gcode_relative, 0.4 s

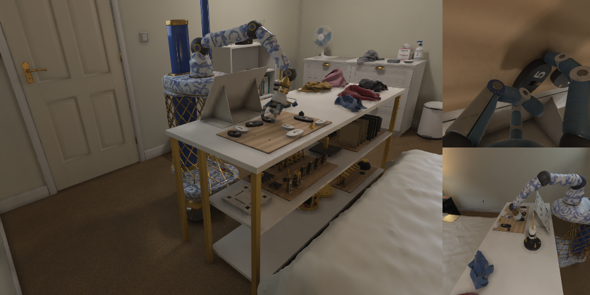R 544 92 773, -12 -40 -91, -25 -87 42, 74, tips 0 27 98, 47 27 148, -47 27 149. Base. Camera 1458 -1053 1249, -70 59 -40, 66 75 -5

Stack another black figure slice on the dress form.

G91 G1 X0.0 Y0.0 Z0.0 A0.0 B0.0 C0.0 S56.7
M100 (thumb) 0.0 0.2 4.0
M100 (index) -8.7 -2.8 -1.5
M100 (middle) 7.4 -2.6 -1.4
